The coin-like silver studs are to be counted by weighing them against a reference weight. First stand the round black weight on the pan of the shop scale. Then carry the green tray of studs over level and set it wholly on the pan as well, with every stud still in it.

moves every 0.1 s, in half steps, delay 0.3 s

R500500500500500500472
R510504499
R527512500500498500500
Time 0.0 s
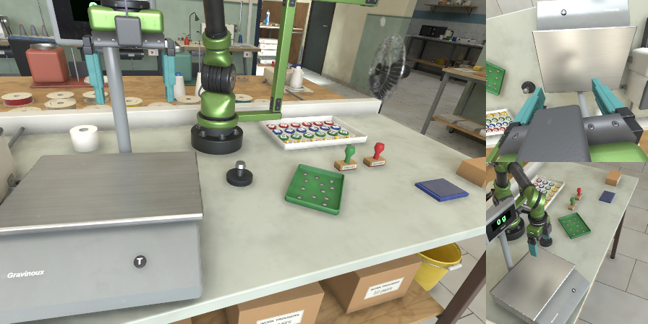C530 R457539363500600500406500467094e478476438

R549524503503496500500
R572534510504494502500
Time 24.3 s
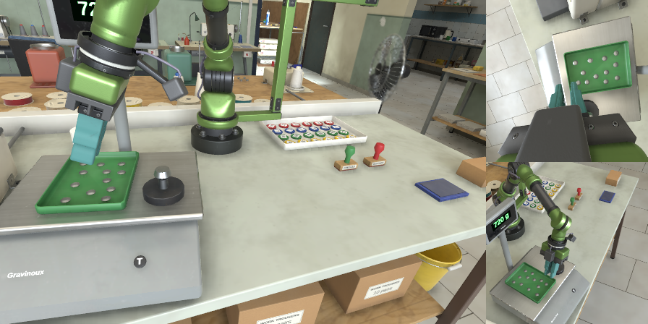C530 R445551339465594494483500598017e483486417

hold
R500500500
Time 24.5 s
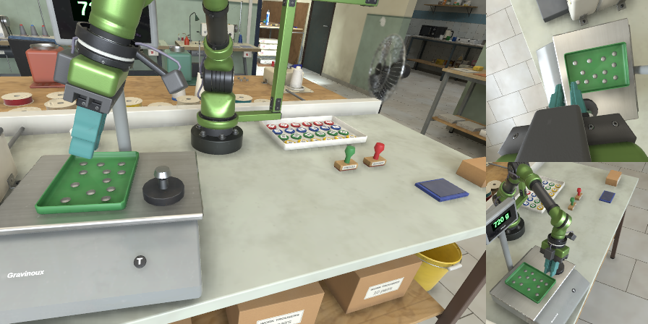C530 R445550339465594494483500598017e483486417

hold
hold
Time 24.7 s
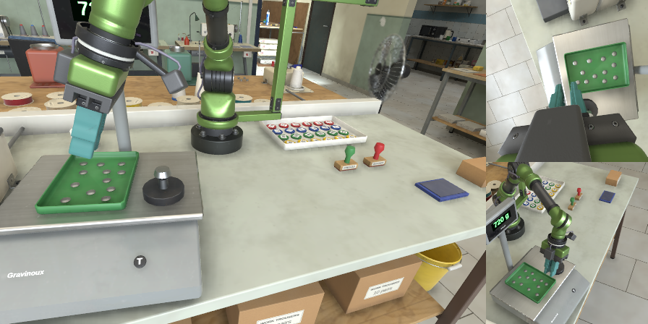C530 R445550339465594494483500598017e483486417

hold
hold
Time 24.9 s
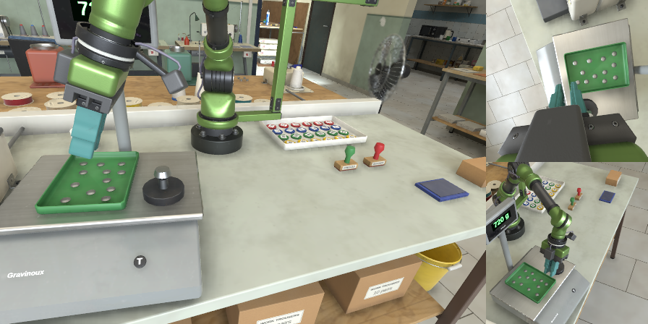C530 R445550339465593494483500598017e483486417

hold
hold
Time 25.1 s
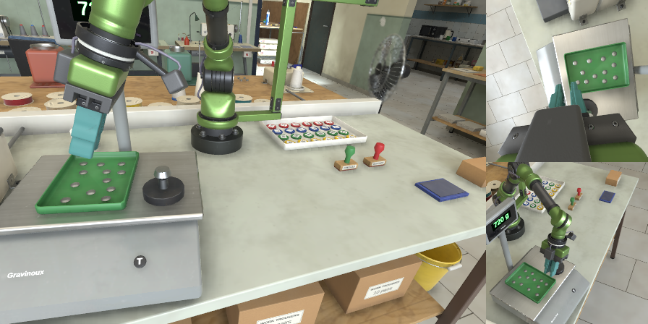C530 R445550339465593494483500598017e483486417

hold
hold
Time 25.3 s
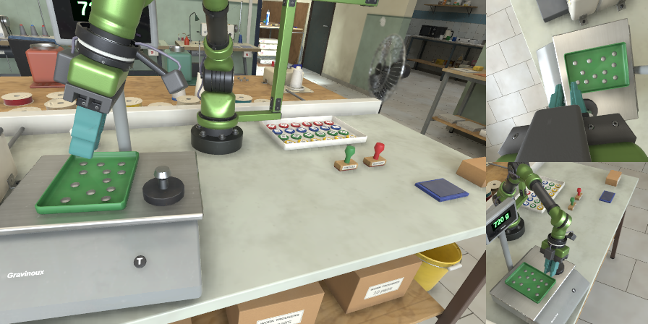C530 R445550339465593494483500598017e483486417

done
